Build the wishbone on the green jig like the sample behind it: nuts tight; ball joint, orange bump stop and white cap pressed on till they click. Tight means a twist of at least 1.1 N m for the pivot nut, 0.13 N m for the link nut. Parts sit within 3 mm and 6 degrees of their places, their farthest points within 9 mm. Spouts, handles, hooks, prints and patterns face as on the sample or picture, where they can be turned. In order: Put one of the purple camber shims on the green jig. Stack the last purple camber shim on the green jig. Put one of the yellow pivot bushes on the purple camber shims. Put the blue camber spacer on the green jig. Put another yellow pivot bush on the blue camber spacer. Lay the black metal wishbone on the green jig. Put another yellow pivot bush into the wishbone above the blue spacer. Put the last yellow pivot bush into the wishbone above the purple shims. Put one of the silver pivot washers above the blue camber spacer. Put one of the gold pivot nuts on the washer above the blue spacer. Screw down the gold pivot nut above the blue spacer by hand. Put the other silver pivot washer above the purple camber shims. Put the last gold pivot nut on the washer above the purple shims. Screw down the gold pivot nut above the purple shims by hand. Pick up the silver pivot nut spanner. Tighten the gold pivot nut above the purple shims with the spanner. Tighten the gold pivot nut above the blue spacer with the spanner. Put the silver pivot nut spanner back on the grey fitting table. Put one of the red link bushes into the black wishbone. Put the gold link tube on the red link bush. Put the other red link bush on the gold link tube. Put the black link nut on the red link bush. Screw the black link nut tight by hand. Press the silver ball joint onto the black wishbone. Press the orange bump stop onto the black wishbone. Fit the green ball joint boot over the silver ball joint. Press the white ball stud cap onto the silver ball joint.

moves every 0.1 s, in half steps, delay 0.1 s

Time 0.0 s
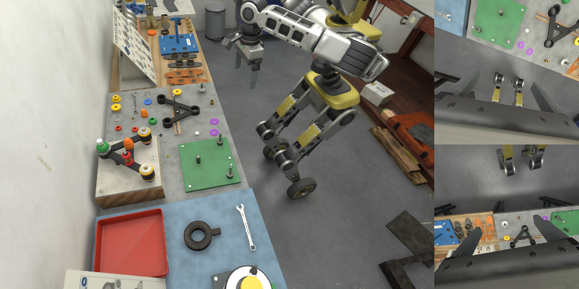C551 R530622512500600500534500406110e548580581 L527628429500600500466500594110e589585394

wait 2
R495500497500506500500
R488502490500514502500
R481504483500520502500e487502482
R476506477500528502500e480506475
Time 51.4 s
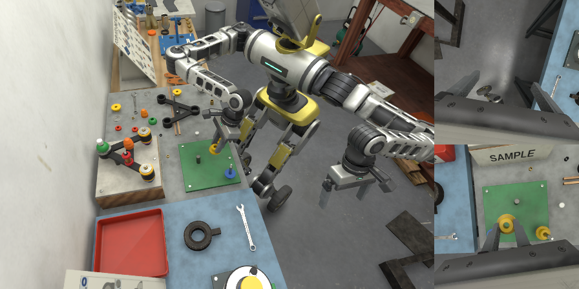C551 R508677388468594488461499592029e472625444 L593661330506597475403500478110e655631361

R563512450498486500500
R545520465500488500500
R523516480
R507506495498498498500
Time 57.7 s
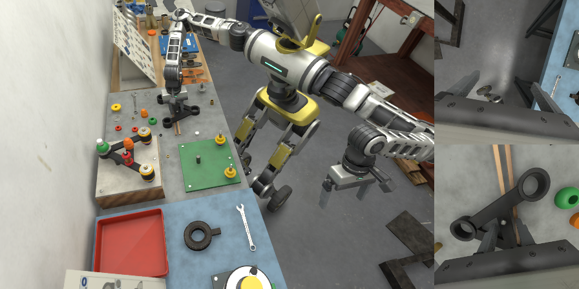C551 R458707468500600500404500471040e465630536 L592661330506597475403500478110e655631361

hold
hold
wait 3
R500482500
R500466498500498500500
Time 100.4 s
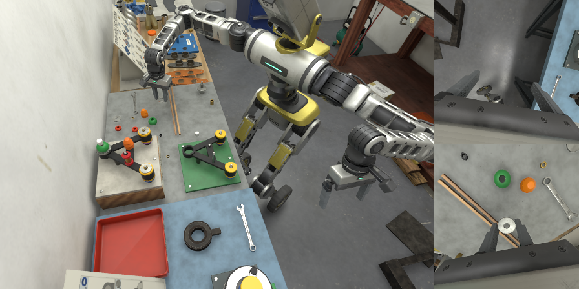C551 R445692469499600500405499530036e465629536 L592661330506597475403500478110e656631361

R565480420
R565480420
R567482419
R565482420
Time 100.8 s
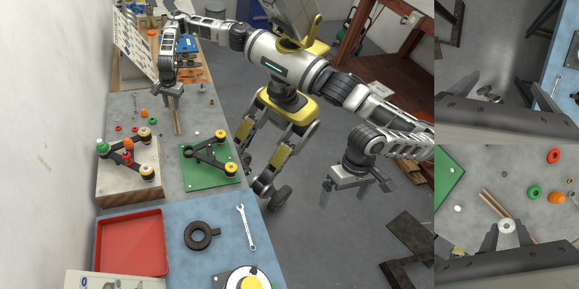C551 R459687451500600500405500530036e457629521 L592661330506597475403500478110e655631361

R565482420
R565480420e479494402
R565480420
R567480419
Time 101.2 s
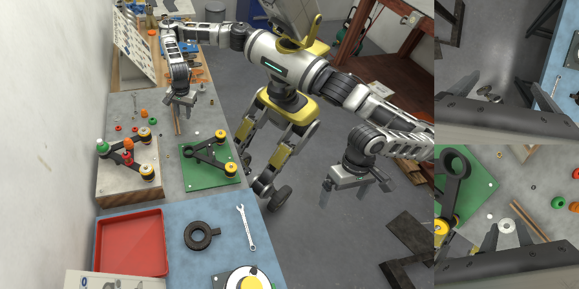C551 R473683434500600500405499530036e453628500 L592661330506597475403500478110e655631361

R567480419
R565482422
R565482420
R565480420
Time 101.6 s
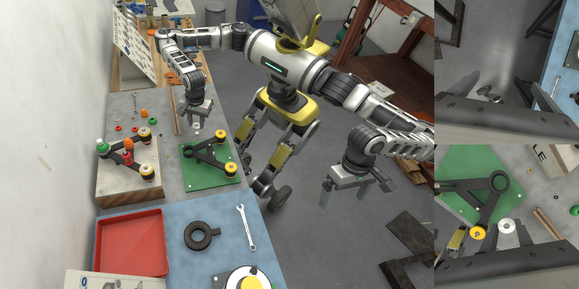C551 R488679416500600500405500530036e455627476 L592661330506597475403500478110e655631361

R567480419
R567482419
R567482419
R565488422
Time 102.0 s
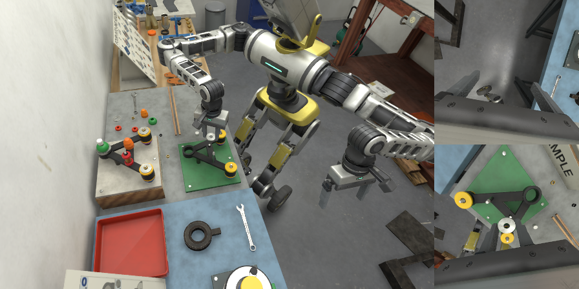C551 R503675398500600501405500530036e464625455 L592661330506597475403500478110e655631361

R560512426
R553536434
R541548449
R527546466
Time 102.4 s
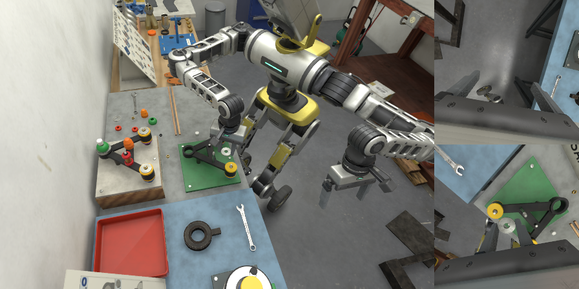C551 R515679383500600501405500530036e475628441 L592661330506597475403500478110e655631361

R514528484
R503510495
hold
hold
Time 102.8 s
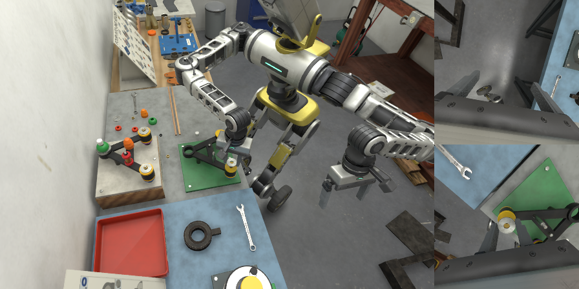C551 R518684379500600500405500530036e477630439 L592661330506597475403500478110e656631361

R500508500
R500516500
R500516500
R500510500
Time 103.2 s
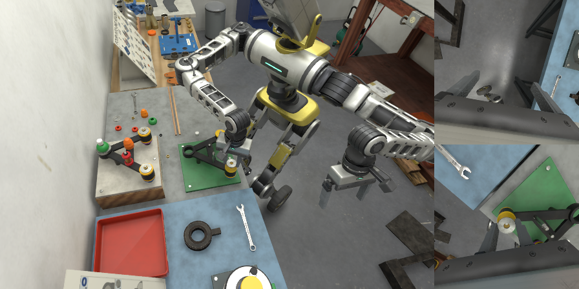C551 R518686379500600500405500530036e477631439 L592661330506597475403500478110e656631361

R500508500
R500510500
R500510500
R500508500
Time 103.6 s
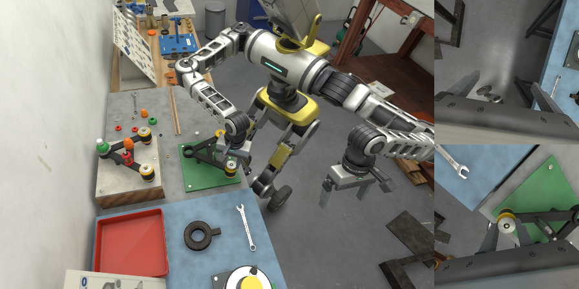C551 R518688379500600500405500530036e478632439 L593661330506597475403500478110e656631361

R500508500
R500510500
hold
hold
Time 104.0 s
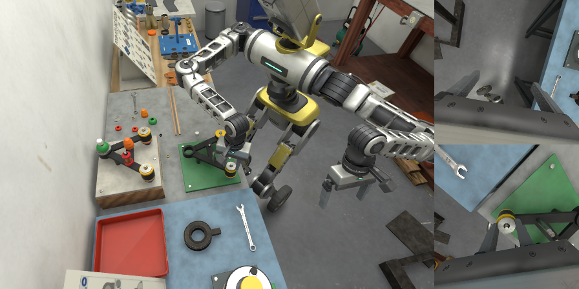C551 R518690379500600500405500530036e478633439 L593661330506597475403500478110e656631361

hold
R500500500500500500511
hold
hold
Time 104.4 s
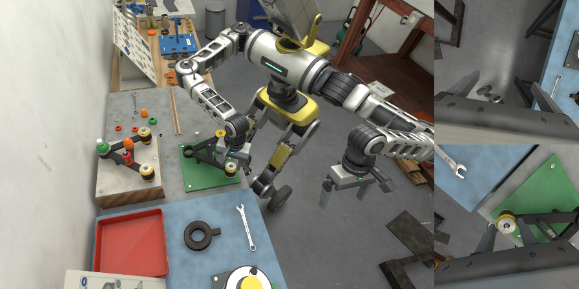C551 R518690379500600500405500530047e478633439 L593661330506597475403500478110e656631361

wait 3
R500480500
R496456503500500500483
R478436515500494500500
R456430531500490500500
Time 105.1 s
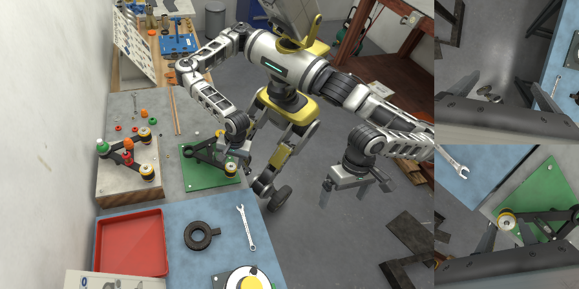C551 R517684380500600500404500529031e476628440 L593661330506597475403500478110e656631361

R436446546500488500500
R423468554500486500500
R416490559502486500500
R416504561502486500500
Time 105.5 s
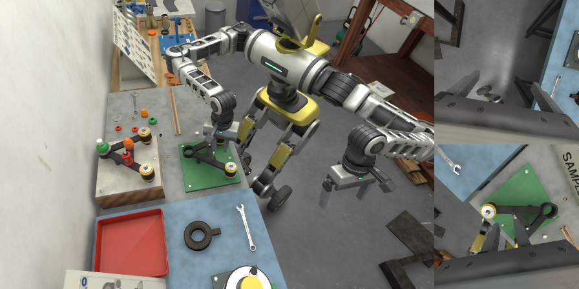C551 R503673390500600499402500520030e464625454 L592661330506597475402500478110e656631361

R416514561500486500500
R414518561500488500500
R414520561502488500500
R416520559502486500500
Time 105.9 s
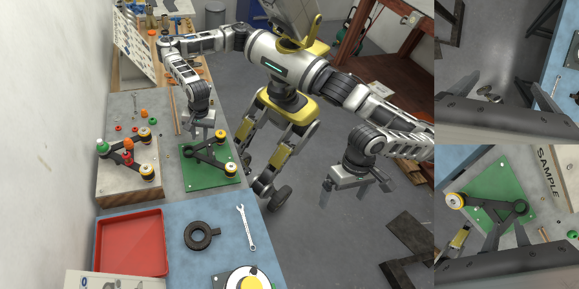C551 R484676404500600500401500510030e456627473 L592661330506597475403500478110e656631361

R416520559500486500500e481500580
R416520561500488502500
R416518559500488502500
R416520559500486500500
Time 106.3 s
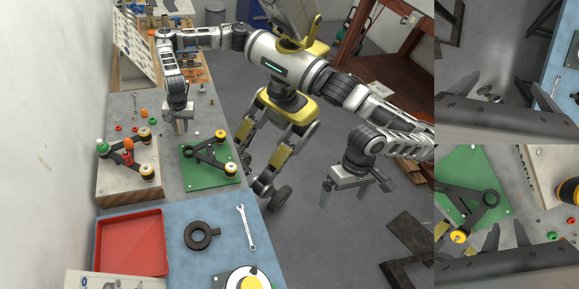C551 R465681417500600500400500500030e453628490 L593661330506597475403500478110e655631361

R414520561500486500500
R414518561500488500500
R416518559500488500500
R416518559500486500500
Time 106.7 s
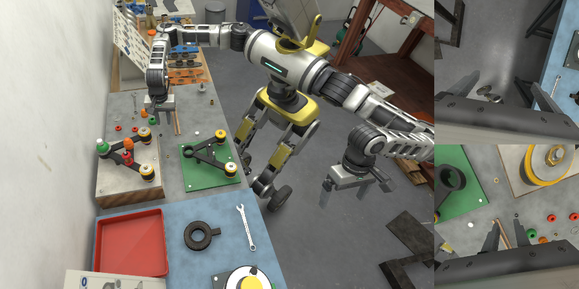C551 R446685431500600500400500490030e453629504 L592661330506597475403500478110e655631361

R414520559500486502500
R414520561500486502500
R416520561502486500500
R416520559502486500500
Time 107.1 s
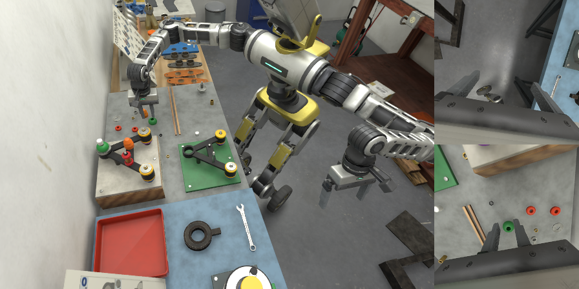C551 R428689444500600500402500480030e455631511 L592661330506597475403500478110e655631361

R419526556500488500500
R425532554500488502500
R443540541500488502500e499506496
R463542526500492500500
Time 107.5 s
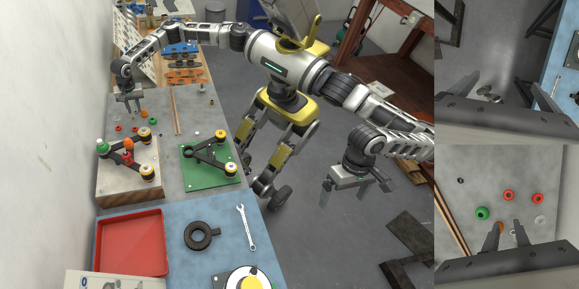C551 R411696456500600500404500471030e455632512 L592661330506597475403500478110e655631361

R481526511500496502500
R496510503
hold
R500500500500500500500
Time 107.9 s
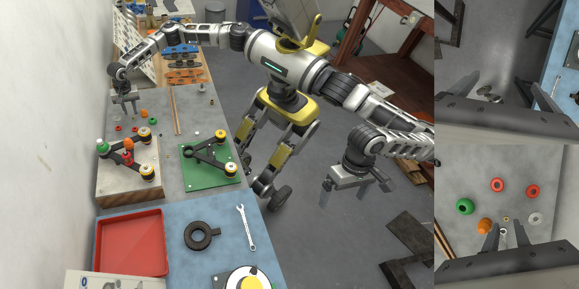C551 R407700458500600500405500468030e455633511 L593661330506597475403500478110e656631361

R500500500
R502504500
R500522500500492500500
R500542500500484500500
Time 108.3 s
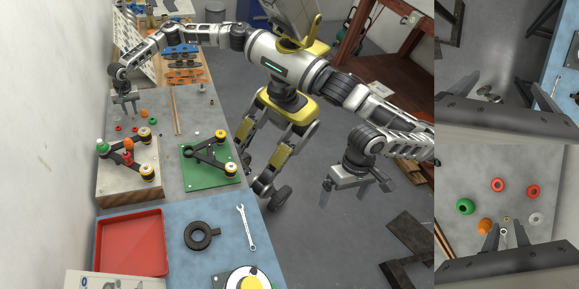C551 R408701459500600500406500467030e455634511 L593661330506597475403500478110e656631361

R500542500500488500500
R500530500500494500500
R500516500
hold
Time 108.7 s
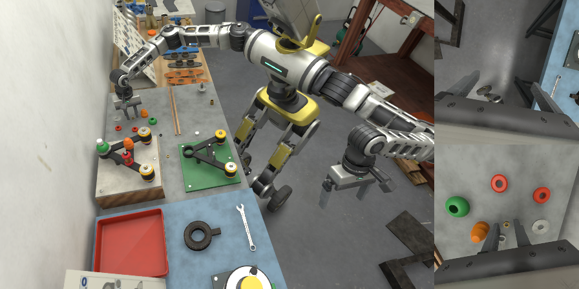C551 R408709458500600500408500460030e455637510 L593661330506597475403500478110e656631361

hold
R500498500500500500470
hold
hold
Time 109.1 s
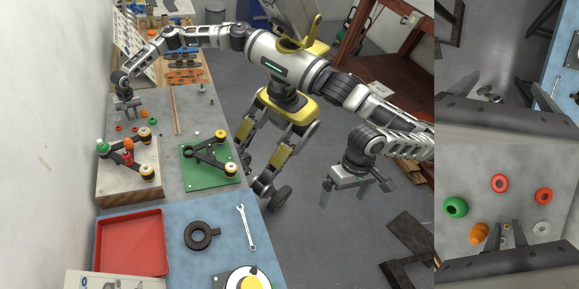C551 R408709459500600500408500460012e455637510 L592661330506597475403500478110e656631361

hold
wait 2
R498482500
R504464497500498500500
R527450480500486500500
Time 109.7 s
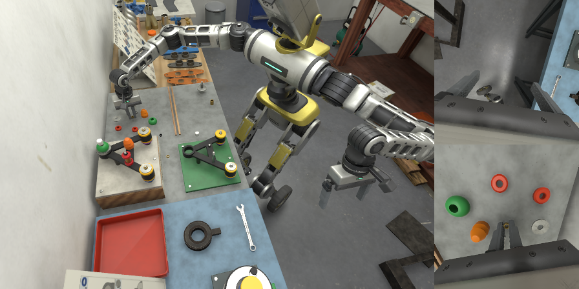C551 R408706458500600500409500459011e455635511 L592661330506597475403500478110e655631361

R555446462500474500500
R573454449500468500500
R581466444500466498500
R582474441500466498500
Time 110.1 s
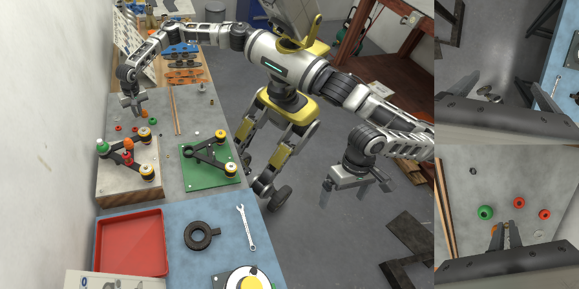C551 R422696448500600500420500440011e455632512 L593661330506597475403500478110e656631361

R582474441500466498500
R584476441500466500500e494490473
R584476441500466500500e492486463
R584476441500466498500
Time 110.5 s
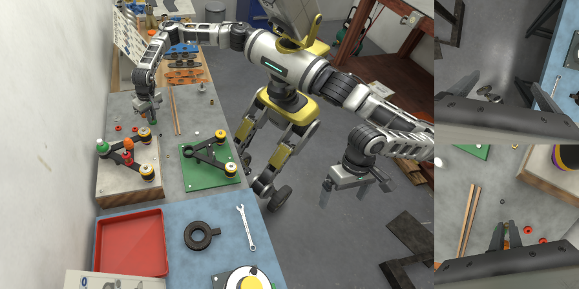C551 R441690435499600500439500421011e453630506 L592661330506597475403500478110e656631361

R582476441500466498500
R582476439500466500500
R584474439500466500500
R584474441500466500500
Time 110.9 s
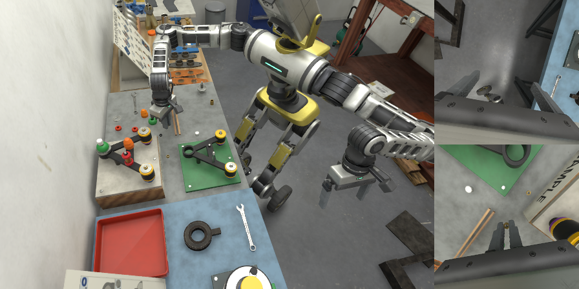C551 R459685422499600500461500408011e453629494 L592661330506597475403500478110e655631361

R582476441500466500500
R582476441500466498500
R584476441500466498500
R584476441500466500500
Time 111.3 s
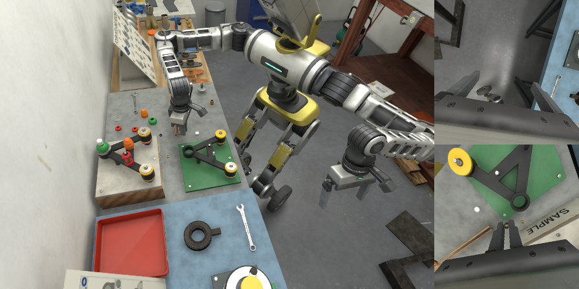C551 R477679409500600500486500401011e455627477 L592661330506597475403500478110e655631361

R582476441500466500500
R582476441500466500500
R584476441500466498500
R584484439498466498500
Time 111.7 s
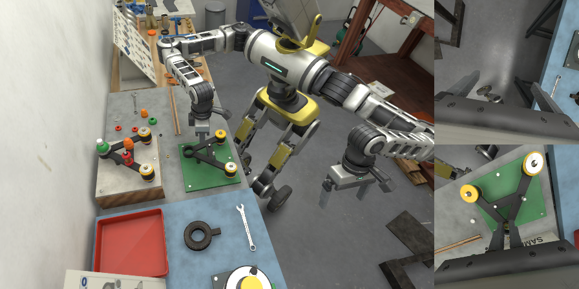C551 R496674396500600501513501401011e462625459 L592661330506597475403500478110e655631361

R582498439498466500500
R579520444500466500500
R573538449500468500500
R557546461498474500500
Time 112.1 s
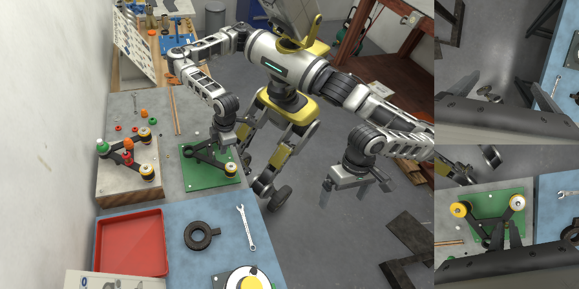C551 R513677383500600501537501407011e473626443 L593661330506597475403500478110e655631361

R537542474498480500500
R518526487498488498500
hold
R500500500500500500500
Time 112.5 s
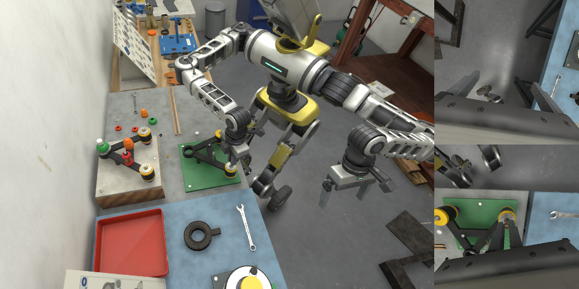C551 R518683380500600500546500411011e477629439 L592661330506597475403500478110e655631361

hold
hold
R498508500
R500516500
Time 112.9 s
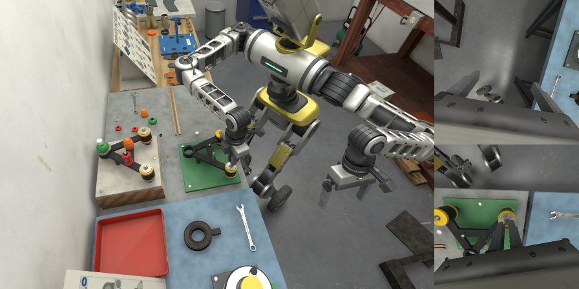C551 R518684380500600500546500411011e477629439 L593661330506597475403500478110e656631361

R500518500
R500514500
R500510500
R500510500
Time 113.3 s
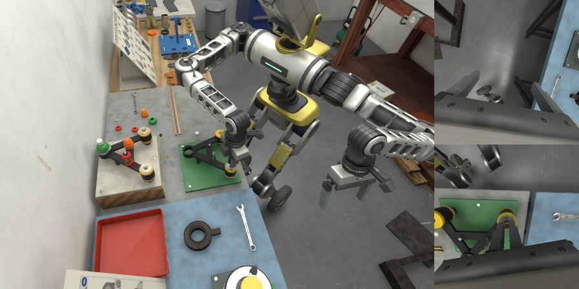C551 R518687380500600500546500411011e477631439 L592661330506597475403500478110e656631361

hold
hold
R500502500
R500502500500506500500
R500502500500542500500
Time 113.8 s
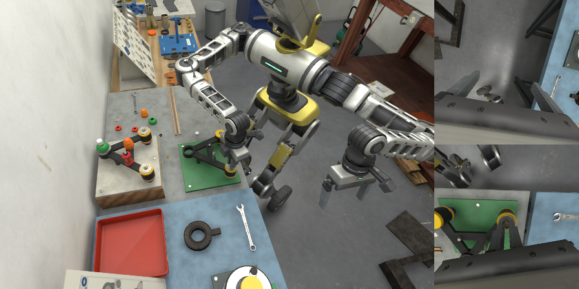C551 R518687380500600500545500411011e477631439 L593661330506597475403500478110e656631361

R500502500500582500500
R500502500500602500500
R500502498500604500500
R500502498500604500500
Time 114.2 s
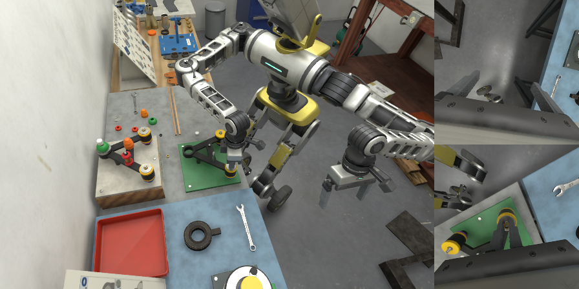C551 R518687380500600500478500402011e478632439 L593661330506597475403500478110e656631361

R500502498500606500500
R500502498500606500500
R500502498500604500500
R500502498500604500500
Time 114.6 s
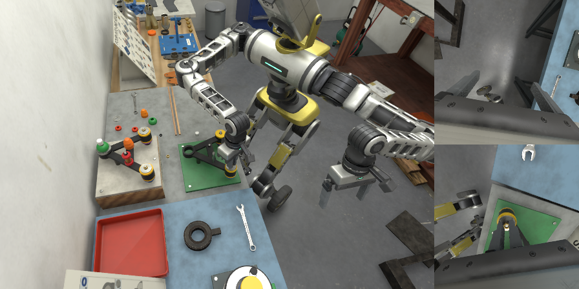C551 R518687379500600501416500446011e478633439 L593661330506597475403500478110e656631361

R500500498498604500500
R500500498498604500500
R500502498500604500500
R500502498500604500500
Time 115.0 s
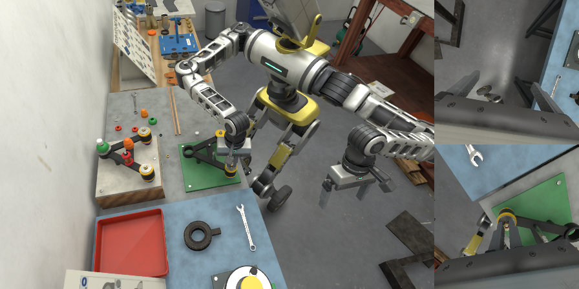C551 R518687379500600500402500521011e478634439 L593661330506597475403500478110e655631361

R498502498500604500500
R498502498500604500500
R498502498500604502500
R498502498500604502500
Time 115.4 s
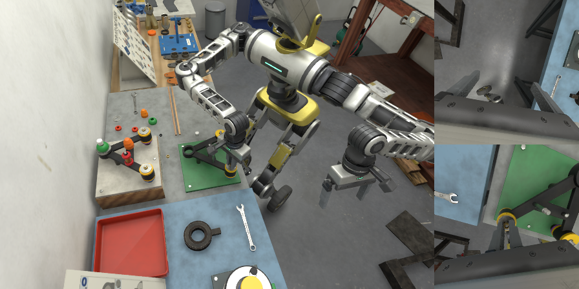C551 R518688380500600500446500584011e478635439 L593661330506597475403500478110e656631361

R500500498500604500500
R498500500500602500500
R498502500500602500500
R498502500500604500500
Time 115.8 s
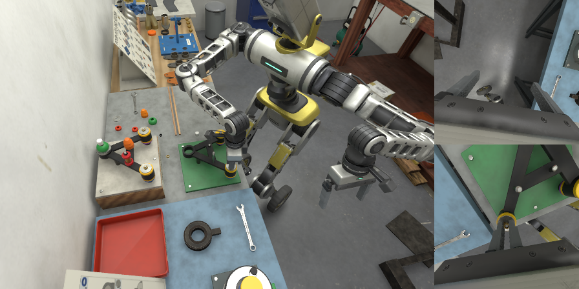C551 R518688380500600500520500598011e478637440 L593661330506597475403500478110e656631361

R500500500500596500510
R500500500500560500508
R500498500500514500500
R500498500500458500500
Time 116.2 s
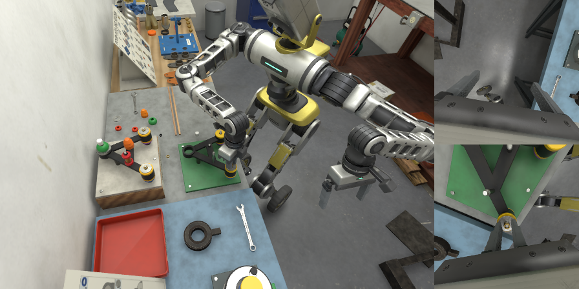C551 R518688380500600500561500580019e478638440 L592661330506597475403500478110e655631361

R500498500500414500500
R500498498500396500500
R500500498500394500500
R500500500500394500500
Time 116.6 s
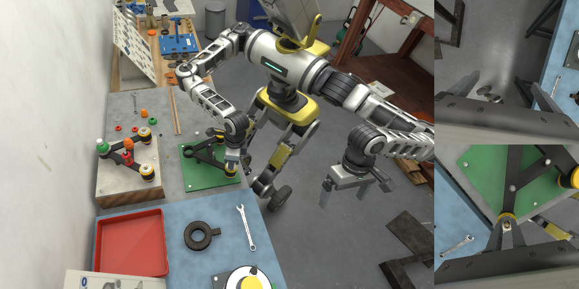C551 R518687379500600500494500600019e478636439 L593661330506597475403500478110e655631361

R500500500500394500500
R500500500500394500500
R502500500500394500500
R502500500500394500500
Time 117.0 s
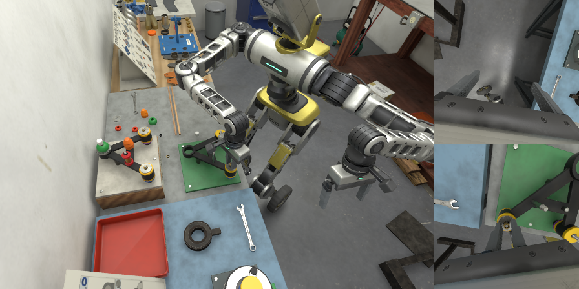C551 R518687379500600500424500565019e478634439 L592661330506597475403500478110e656631361

R500500500500392500500
R500500500500392500500
R500500500500394500500
R500500500500394500500
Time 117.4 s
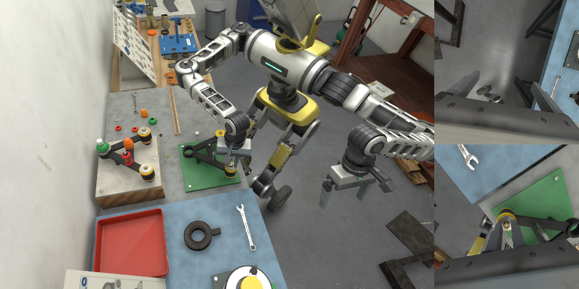C551 R518687379500600500401500490019e478632439 L592661330506597475403500478110e656631361

R500500500500394498500
R502500500500394498500
R500500500500394500500
R500500500500394500500
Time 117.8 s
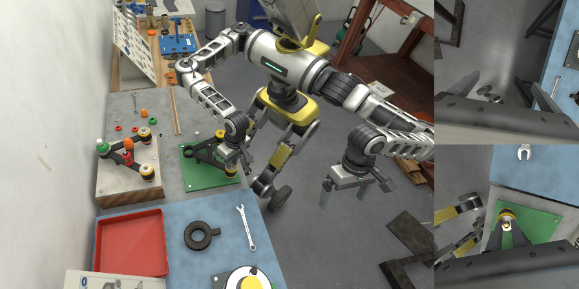C551 R518687379500600500438500421019e478631439 L592661330506597475403500478110e656631361

R500500500500394500500
R500500502500392500500
R500500502500392500500
R500500500500394500500
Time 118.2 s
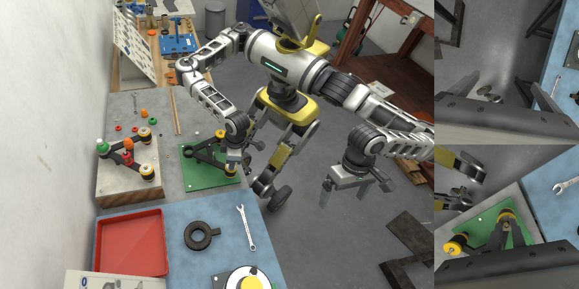C551 R518687380500600500514500401019e477630439 L593661330506597475403500478110e656631361

R500500500500394500500
R500500500500394500500
R498500500500394500500
R498500500500394500500
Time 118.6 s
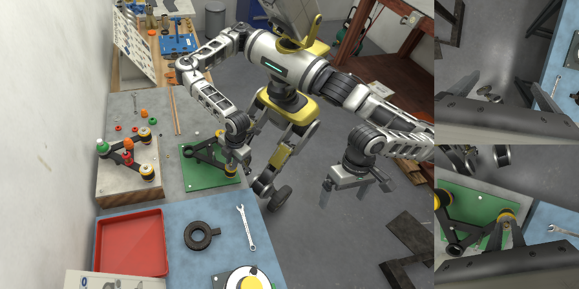C551 R518687380500600500581500441019e477629439 L593661330506597475403500478110e656631361

R500500500500400500500
R500500500500438500500
R500500500500478500500
hold
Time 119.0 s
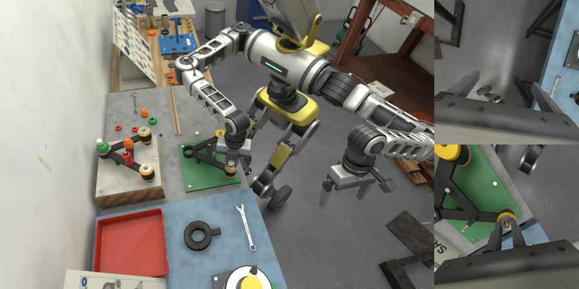C551 R518687380500600500599500486019e477629439 L593661330506597475403500478110e656631361

R500500500500500500481
hold
hold
hold
